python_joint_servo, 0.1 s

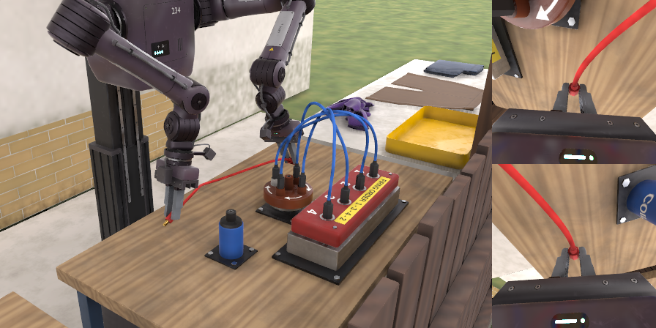R joints 106 40 -136 119 -68 -12 86, 376 -266 935, 4 -27 -96, 98 -18 9, 17. L joints 102 20 -130 108 -69 -12 88, 445 171 937, 19 29 -94, -98 -2 -20, 17. Torso joints 829. Base. Camera 1112 -1008 1534, -52 74 -42, 82 58 1
right.servo_j([1.851, 0.707, -2.373, 2.083, -1.183, -0.215, 1.495])
right.gripper.move(0.017)
left.servo_j([1.782, 0.353, -2.262, 1.877, -1.202, -0.210, 1.535])
left.gripper.move(0.017)
torso.move(0.829)
base.move(0.000, 0.000, 0.000)

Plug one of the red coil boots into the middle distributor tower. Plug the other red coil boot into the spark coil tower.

right.servo_j([1.855, 0.870, -2.297, 2.088, -1.153, -0.208, 1.380])
right.gripper.move(0.000)
left.servo_j([1.807, 0.462, -2.220, 1.927, -1.121, -0.212, 1.551])
left.gripper.move(0.000)
torso.move(0.828)
